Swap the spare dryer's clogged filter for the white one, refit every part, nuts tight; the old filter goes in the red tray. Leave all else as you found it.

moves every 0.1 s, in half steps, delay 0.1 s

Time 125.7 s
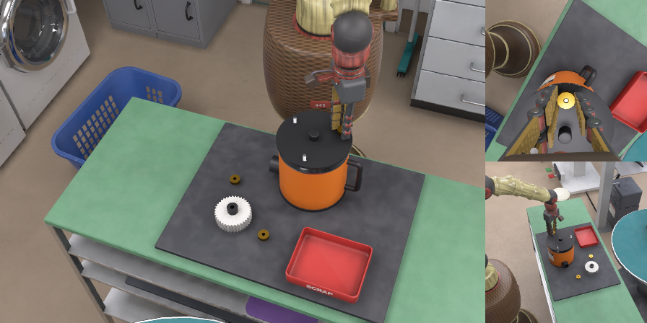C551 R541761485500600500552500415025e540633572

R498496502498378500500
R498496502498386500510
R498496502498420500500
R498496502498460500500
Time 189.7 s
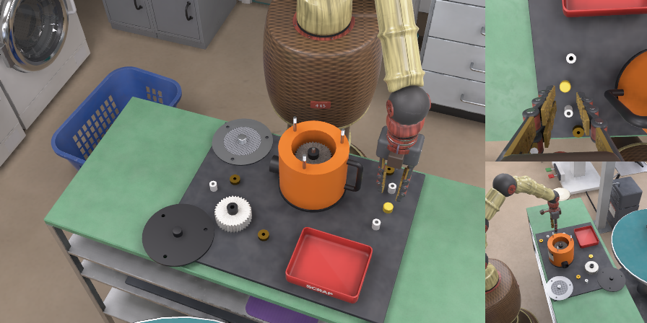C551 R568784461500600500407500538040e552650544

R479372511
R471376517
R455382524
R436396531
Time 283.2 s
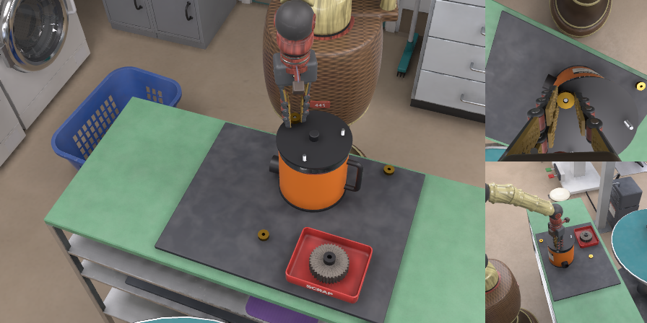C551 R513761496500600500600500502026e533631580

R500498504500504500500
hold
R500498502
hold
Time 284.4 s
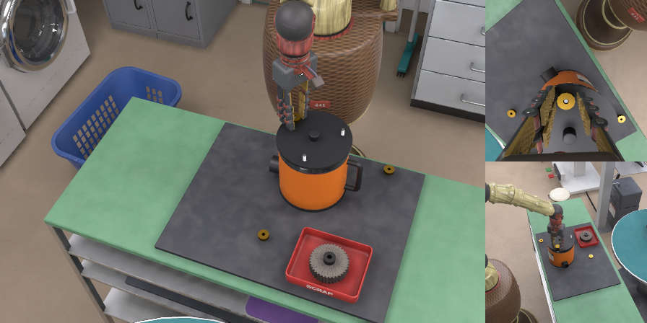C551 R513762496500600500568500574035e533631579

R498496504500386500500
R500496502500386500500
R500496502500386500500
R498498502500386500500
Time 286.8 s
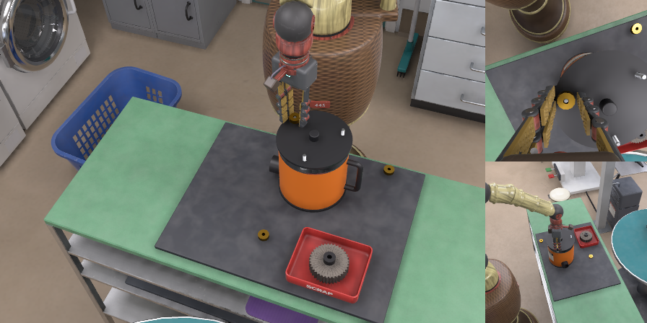C551 R513762496500600500588500452034e533631579

R500496504500496500500
hold
hold
hold
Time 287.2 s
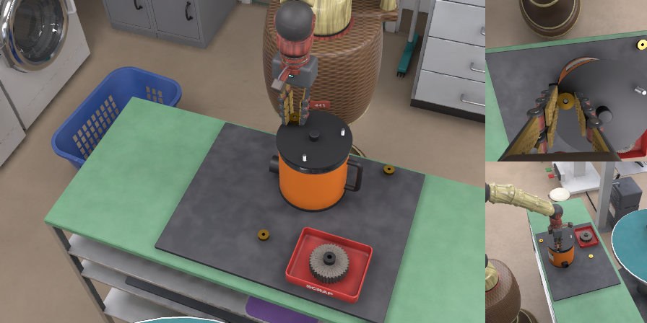C551 R513762496500600500590500456025e533631580

hold
R498498504500550500500
R498498502500598500500
R498498502502620500500
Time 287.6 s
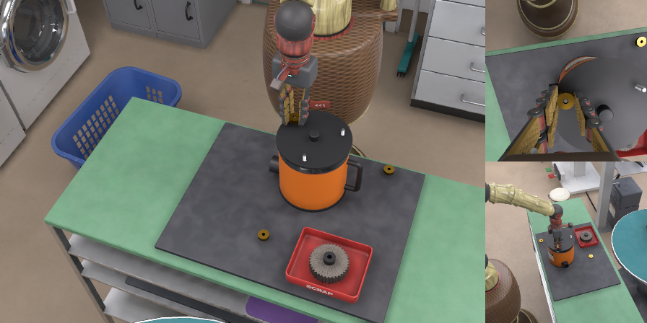C551 R513762496500600500570500428025e533631580

R498498502500622500500
R498498504500622500500
R498498504500620498500
R498498504500620498500
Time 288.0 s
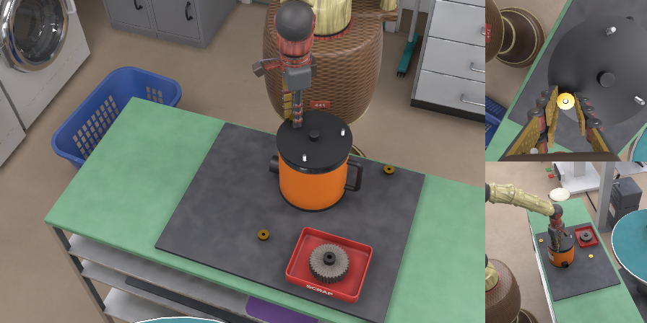C551 R513762496500600500499500400025e533631579

R498498504500622498500
R498498504502622500500
R498498504502622498500
R500498504500622498500
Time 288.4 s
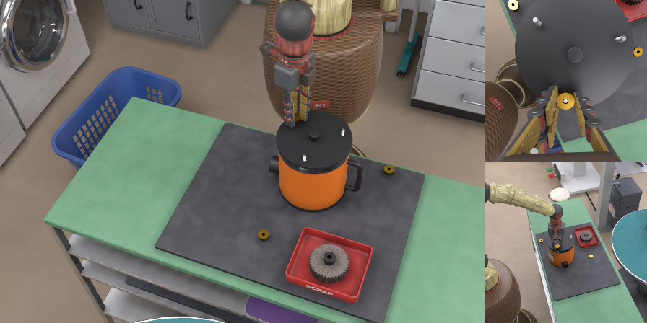C551 R513762496500600500422500438025e533631579

R500498504500622498500
R500498502500620498500
R500496502500620498500
R500496502500622498500
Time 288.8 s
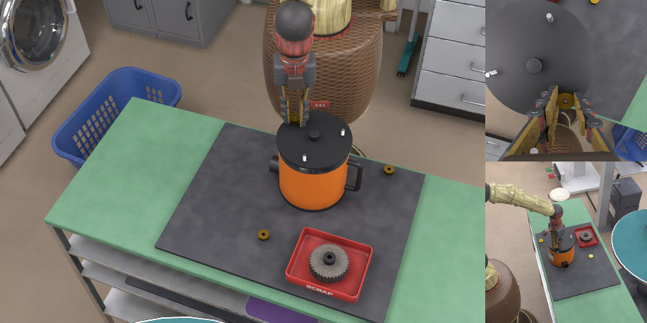C551 R513762496500600500405500532025e533631579

R500496502500622498500
R500496502500622498500
R498496502500622500500
R498496502500620500500
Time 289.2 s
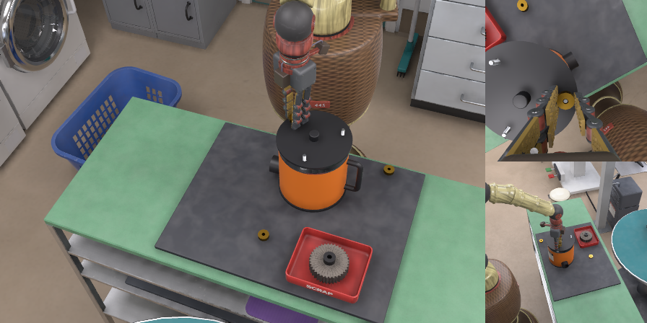C551 R513762496500600500455500590025e533631579

R498496502500620500500
R498496502500622500500
R498496502500622500500
R498496502500620500500
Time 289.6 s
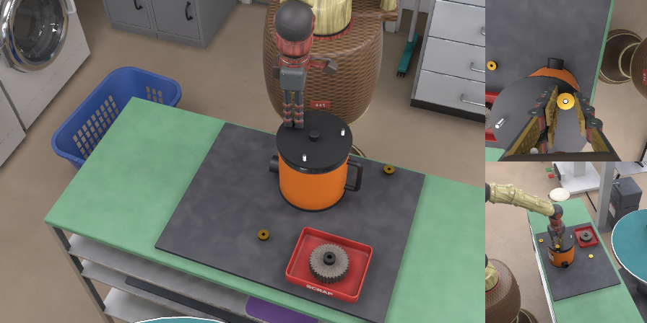C551 R513762496500600500551500586025e533631579

R498496502500620500500
R498496502500622500500
R498496502500616500510
R498496502500580500500
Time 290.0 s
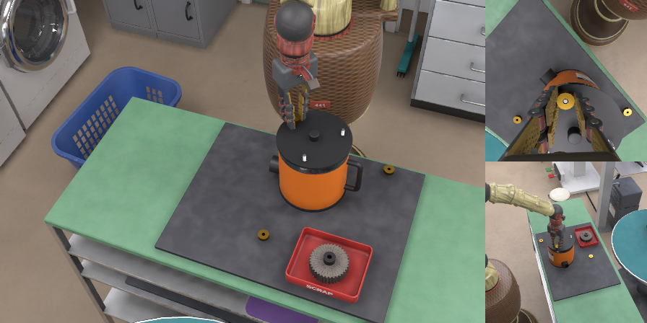C551 R513762496500600500597500526025e533631579

R498496502500540500500
R498496504500514500500
hold
hold
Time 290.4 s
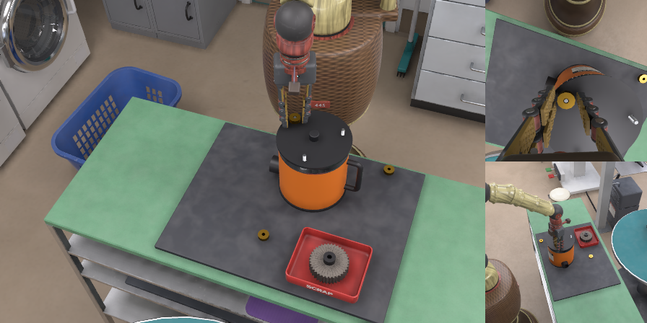C551 R513762496500600500600500498035e533631579

R500498502
hold
hold
R500496502500454500500
R500496502500408500500
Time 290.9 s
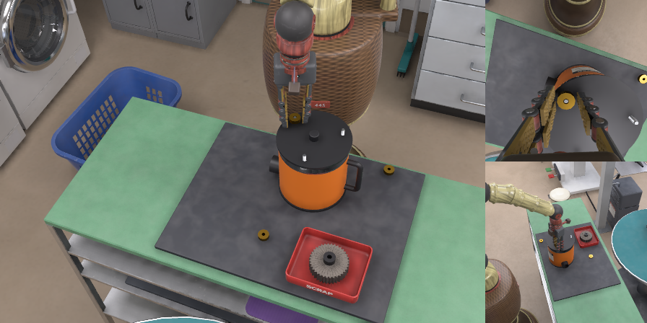C551 R513762496500600500599500510035e533631579

R498498502500388500500
R498498504500386500500
R498498504500386500500
R500496504500386500500
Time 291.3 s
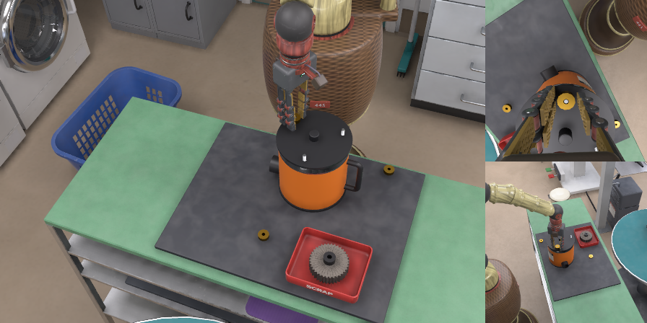C551 R513762496500600500560500580035e533631579

R500496502500386500500
R498496502500386498500
R498498502500386498500
R498498502500386500500
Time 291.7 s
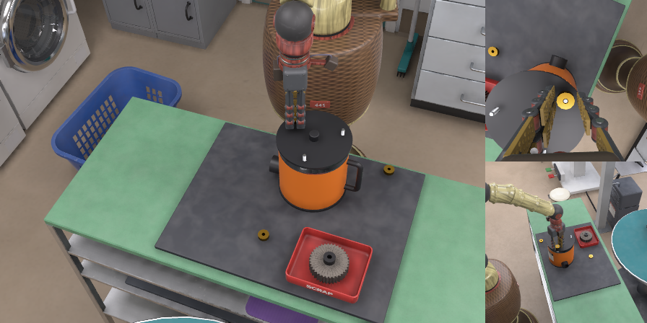C551 R513762496501600500480500598035e532631579

R498498502498386500500
R500496502498388500500
R500496502500388500500
R498496502500386500500
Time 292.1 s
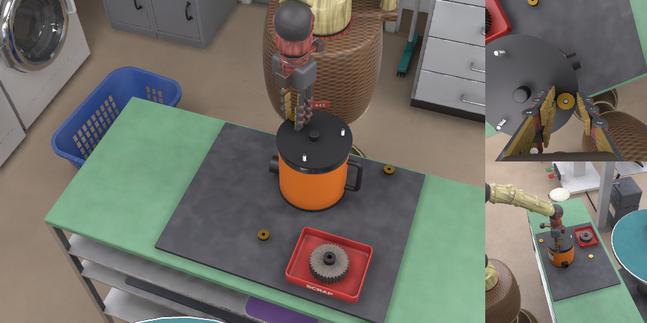C551 R513762496500600500414500552035e533631579

R498498502500386500500
R498498502498386500500
R500498502498386500500
R500496502500386500500
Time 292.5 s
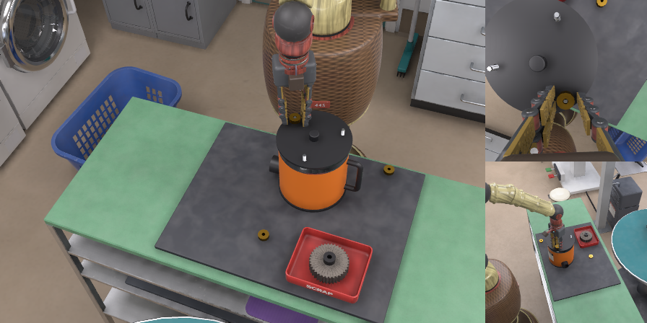C551 R513762496501600500404501471035e532631579

R500496502500386502500
R500498502498386500500
R500498502498386500500
R500496502500386500500
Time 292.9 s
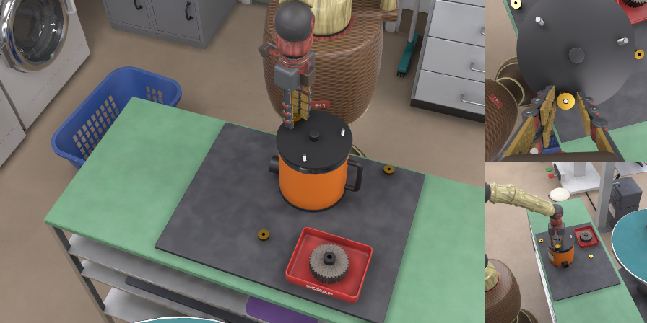C551 R513762496500600500458500409035e533631579

R500496502500386500500
R500498502500388500500
R498498504498388500500
R500496504498386500481
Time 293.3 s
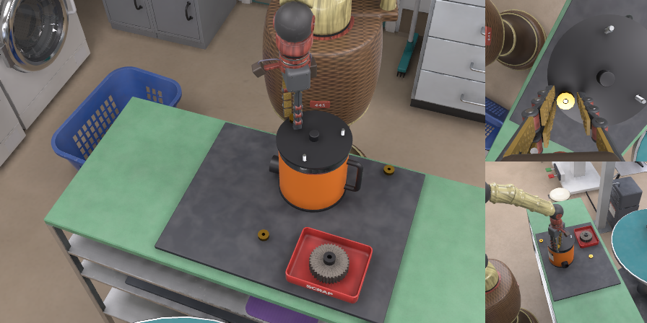C551 R513762496500600500548500412035e533631579

R500496504498386500500
R500498502500394500500
R498498502500432500500
hold
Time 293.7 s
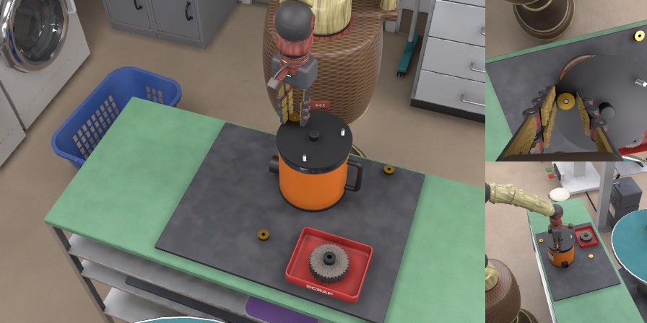C551 R513762496500600500590500456026e533631579

hold
hold
hold
hold
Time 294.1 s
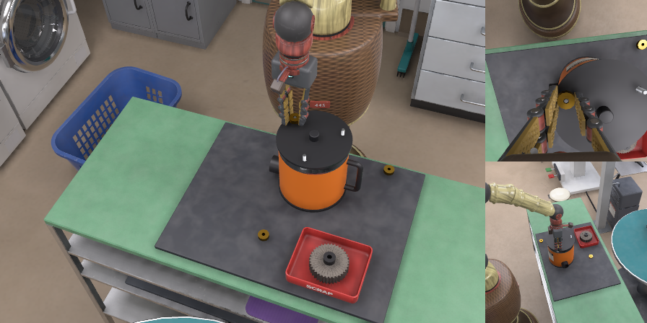C551 R513762496500600500590500456025e533631579

R500496502500548500500
R500496502500598500500
R500496502500620500500
R500496502500620500500
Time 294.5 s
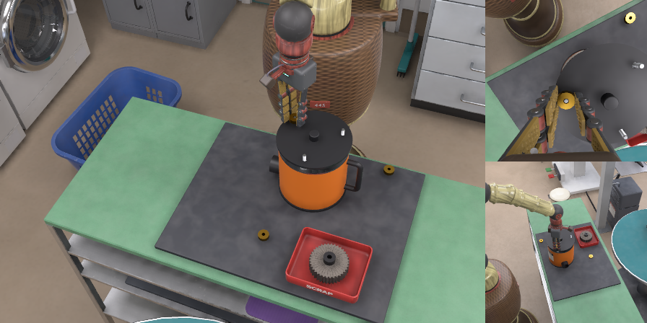C551 R513762496500600500552500415025e533631579

R500496502500622500500
R500496502500622500500
R500496502500622500500
R498496502500620500500
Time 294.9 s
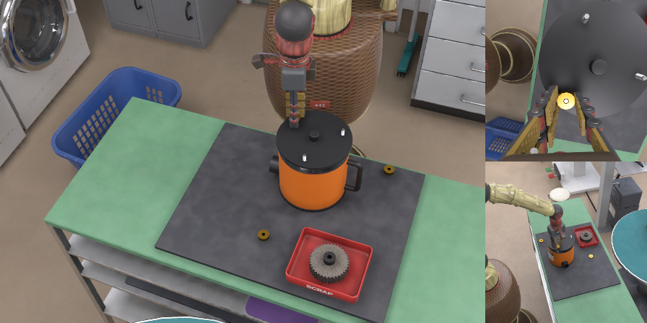C551 R513762496500600500466500406025e533631579

R498496502500620498500
R498496502500622498500
R498496502500622498500
R498496502500622498500
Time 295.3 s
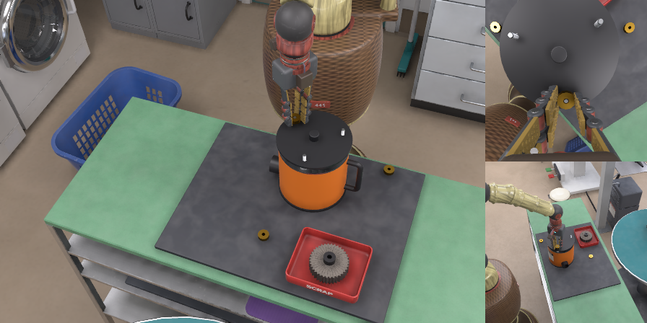C551 R513762496500600500406500467025e533631579

R498496502500622498500
R498496502500622498500
R498496502500620498500
R498496502500620498500
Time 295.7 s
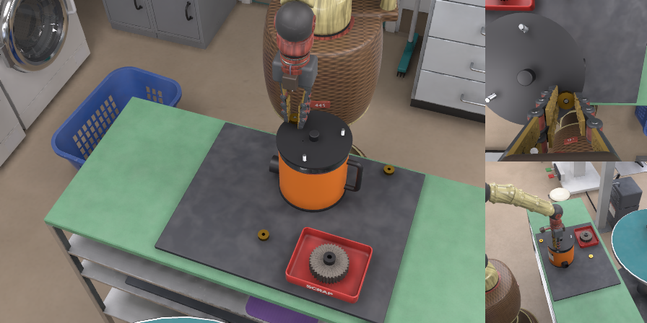C551 R513762496500600500415500552025e533631579

R498496504500622498500
R498496504500622500500
R498494504500622500500
R498494504500622500500
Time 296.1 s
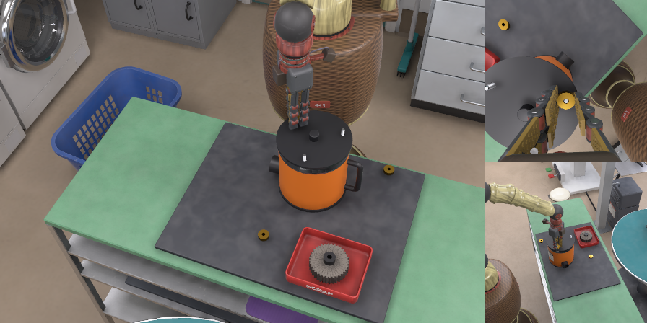C551 R513762496500600500498500600025e533631579

R498494504500620500500
R498494504500620500500
R498494504500622500500
R498494504500622500500
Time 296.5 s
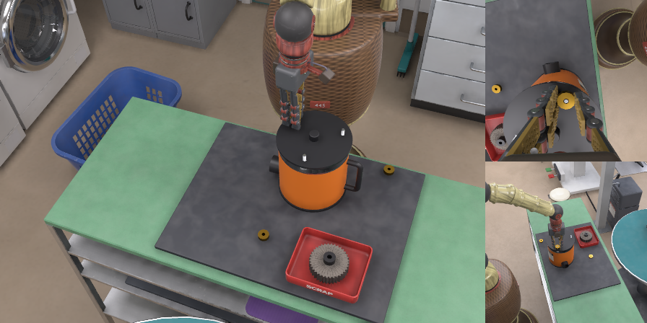C551 R513762496500600500569500572025e533631579

R500494504500620500500
R500494504500614500510
R500494504500580498500
R500494504500540498500
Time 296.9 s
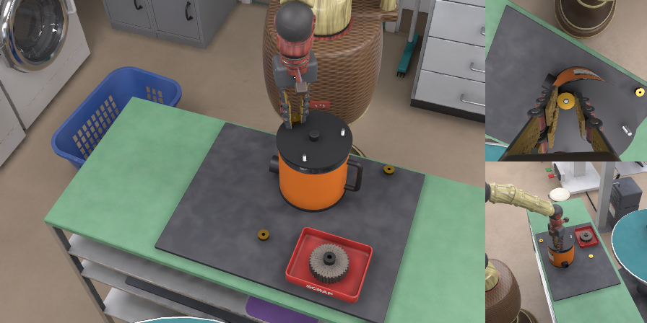C551 R513762496500600500600500504025e533631579

R500494504500514500500
R500494504500504500500
hold
hold
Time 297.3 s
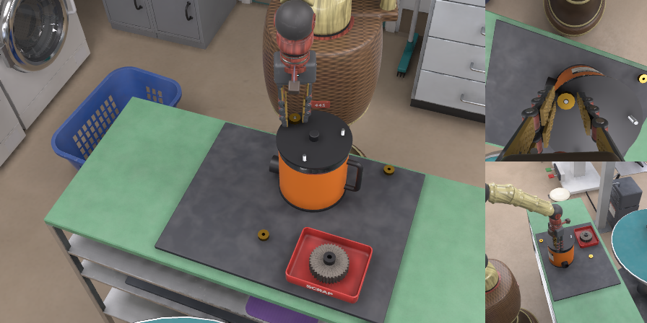C551 R513762497500600500600500497035e533631580

hold
hold
hold
R500496502500454500500
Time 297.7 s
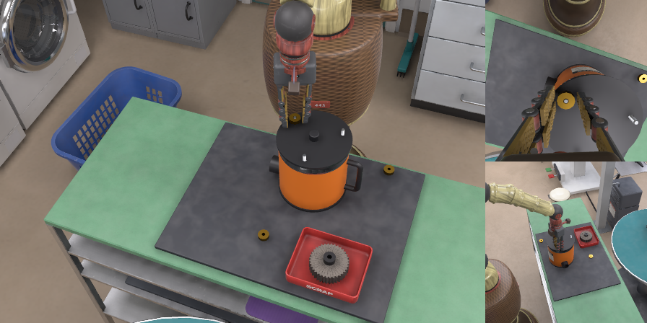C551 R513762496500600500600500498035e533631579

R498498502500408500500
R498498502500388500500
R498498504500388500500
R500496504500388500500
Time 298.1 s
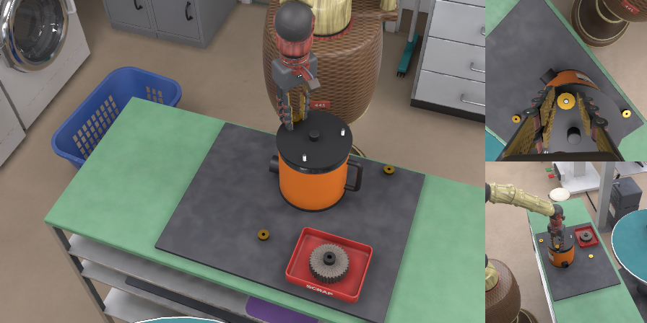C551 R513762496500600500569500573035e533631579

R500496504500388500500
R500496502500388500500
R498498502498388500500
R498498502498388500500
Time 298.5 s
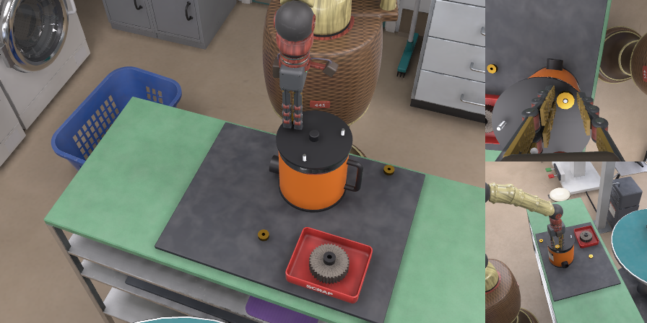C551 R513762496500600500504500600035e533631579

R498496502500388500465
R498496502500386500500
R498498502500394500500
R500498502500434500500
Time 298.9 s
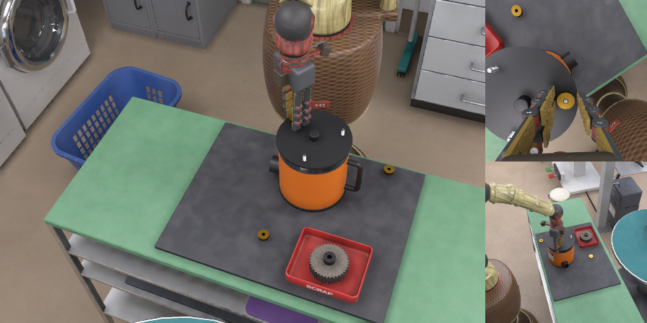C551 R513762496500600500430500571034e533631579

R500498502500476500500
R500496502500496500500
hold
hold
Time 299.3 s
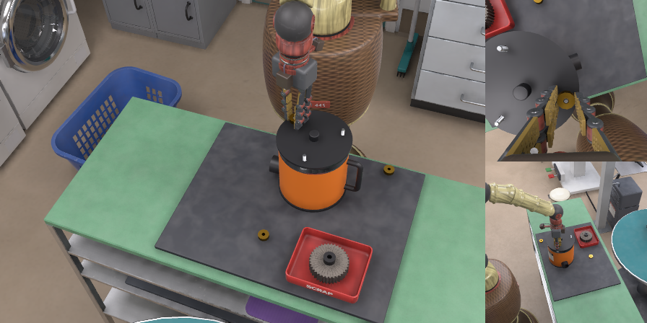C551 R513762496500600500423500563026e533631579

R498496504
hold
hold
R498496504500538500500
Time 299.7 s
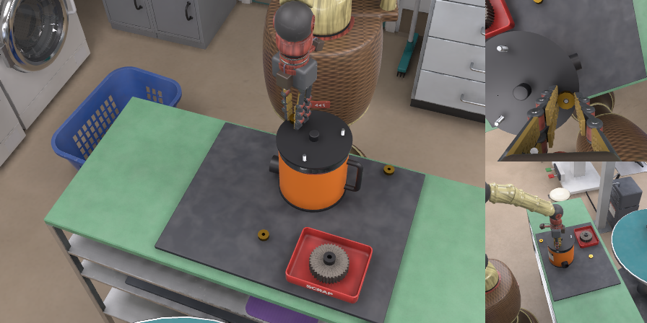C551 R513762496500600500423500563025e533631579

R498496504500576500500
R498496504500594500500
R498496504500596500500
R498496504500596500500
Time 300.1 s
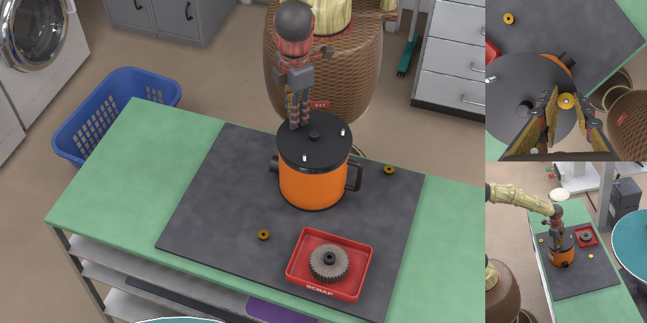C551 R513762496500600500481500598025e533631579

R498496504500594500500
R500496504500594500500
R500496504500594500500
R500496504500586500500
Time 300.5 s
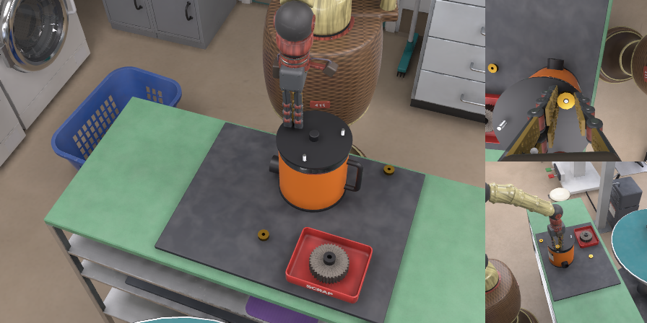C551 R513762496500600500540500592025e533631580

R500496504500574498500
R500496504500560498500
R500496504502546500500
R500496504502528500500
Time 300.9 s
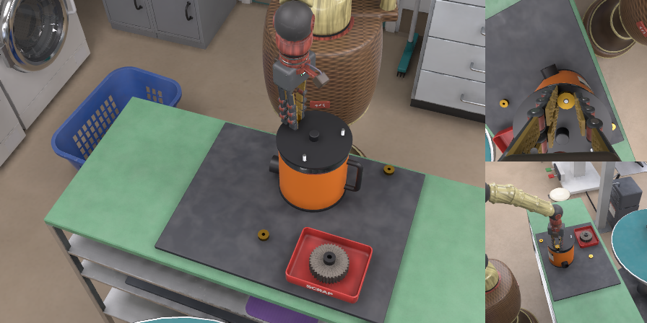C551 R513762496500600500575500567025e533631579

hold
hold
R500496504500502500510
hold
hold
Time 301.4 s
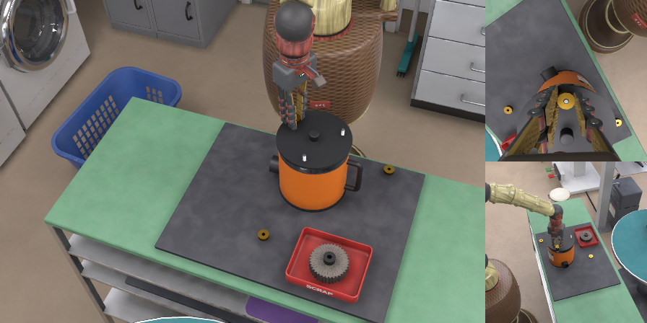C551 R513762496500600500577500563025e533631579

hold
hold
hold
R498494500
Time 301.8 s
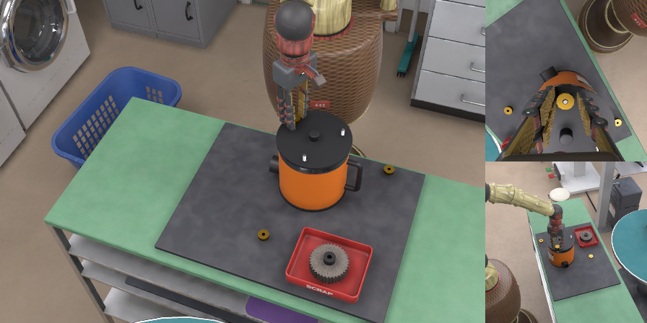C551 R513762497500600500578500563035e533631579

R500476502
R496454498500496500511
R485442469500466500500
R471446437500434500500
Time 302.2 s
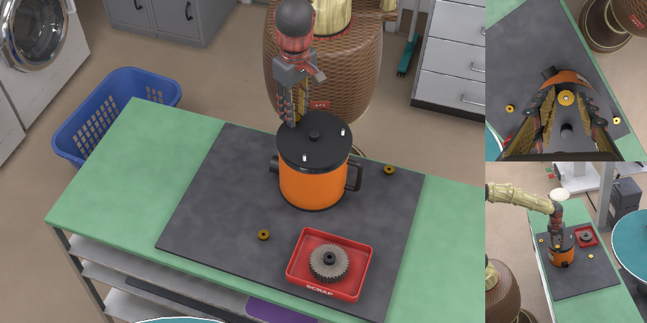C551 R513756495500600500575500566035e533630581

R459466404500414500500
R449486387500406500500
R448498381500404500500
R450502385498406500500
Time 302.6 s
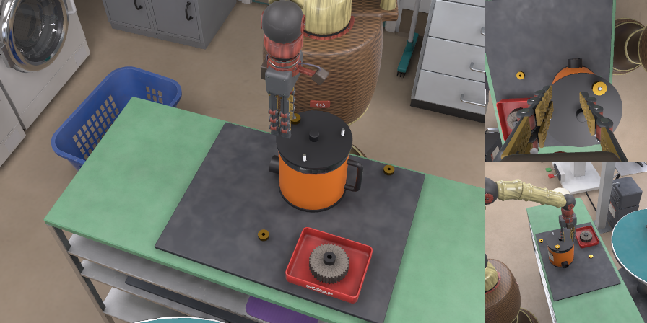C551 R504750474500600501522499598046e527636563

R453522394498406500500
R457548404498404500500
R466582424498404500500
R475606445496404500500
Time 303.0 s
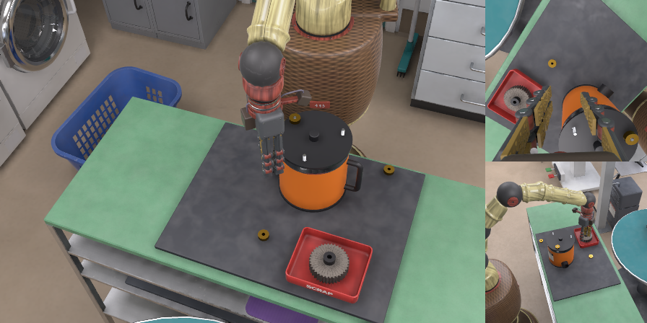C551 R495757452501600501454499589046e520649542

R486620467496406502500
R491622482496408502500
R496614492496414502500
R498598496496426500500
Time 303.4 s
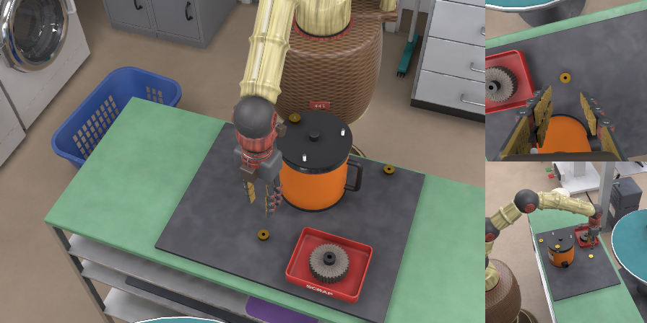C551 R491782444500600501408500539046e516662531

R500572500498444500500
R500548502498464500500
R502522502498482502500
hold
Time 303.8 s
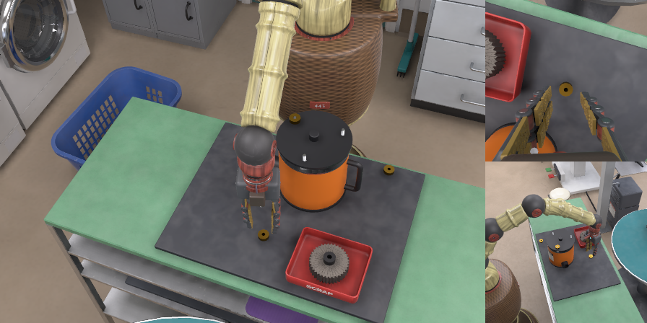C551 R491797444501600501400501504046e515667527

hold
hold
R500522502500500500491
R500544500
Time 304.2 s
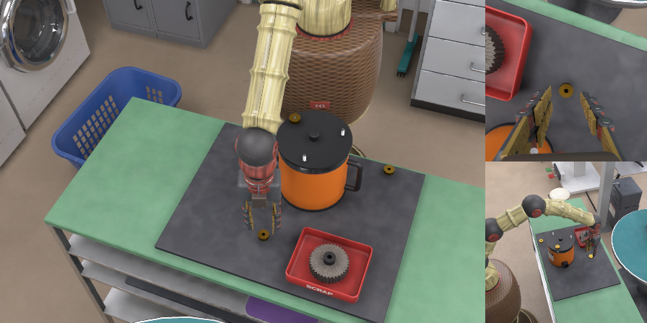C551 R491797444500600500400500503046e515668527

R500552502
R500538500
R500520504
R502504504498500500476
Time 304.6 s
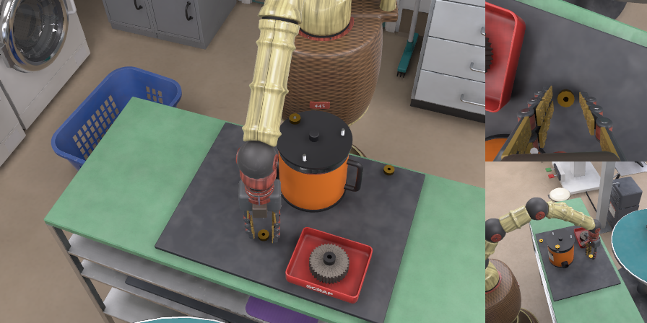C551 R491808444500600501400500503037e514673524

hold
hold
R500498502
hold
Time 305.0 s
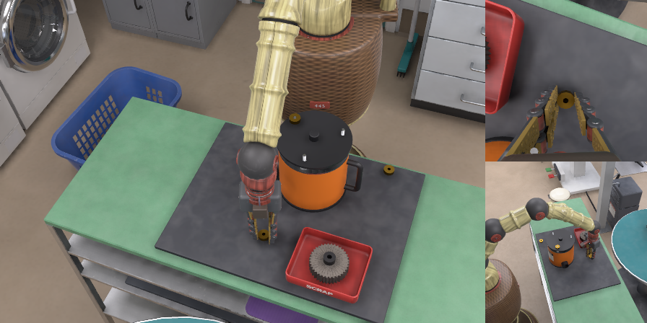C551 R491808444500600500400500503026e514673524

hold
hold
hold
hold
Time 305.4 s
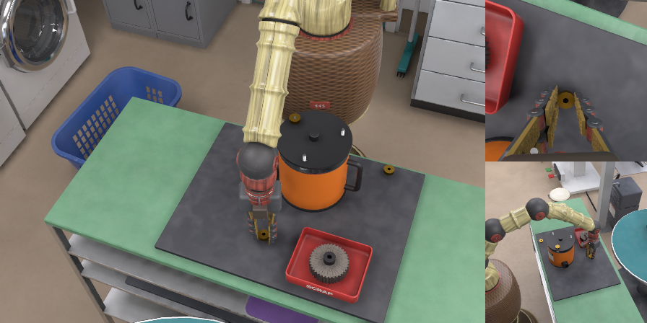C551 R491808444500600500400500503025e514673524

hold
R500468502
R500438502500494500500
R500410502500458500500
R502402506500420500500
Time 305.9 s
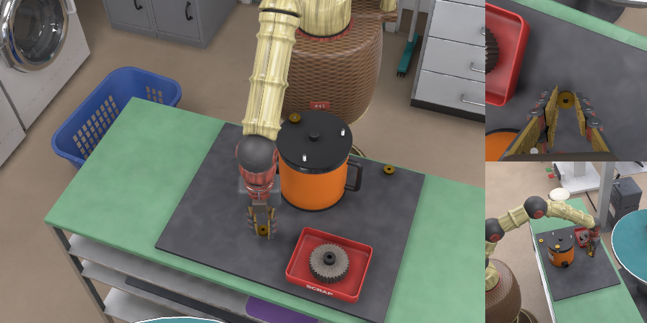C551 R491797444500600500400500491025e515667527

R504394506500400500500
R508392508502392500500
R512392509502390500500
R513392513500390500500
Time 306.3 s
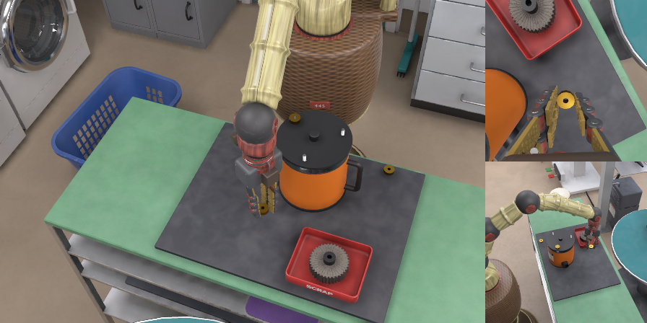C551 R492775445500600500435500424025e518656535

R521394519500390500500
R529396527500390500500
R540408538500388500500
R552424549500388500500
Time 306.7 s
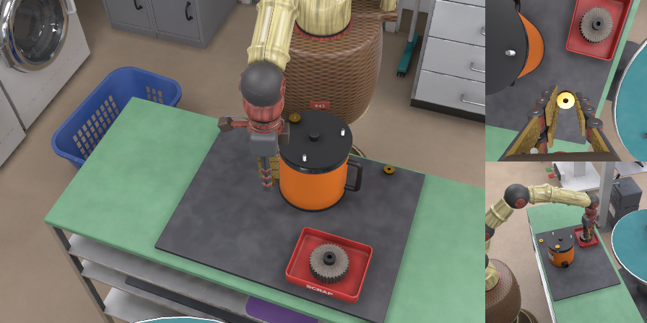C551 R498755450500600499510499401025e523645546

R567454559502390500500
R573482566502394500500
R567510559502404500500
R552522547500418500500
